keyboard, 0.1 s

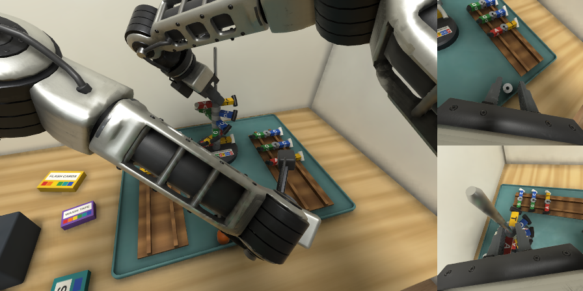R -9 238 447, 51 77 40, 62 0 -79, 23. L 130 368 219, 35 77 54, 84 0 -54, 34. Base. Head -12 42. Camera 429, 0 66 75, 100 0 0

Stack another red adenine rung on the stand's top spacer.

R> z11
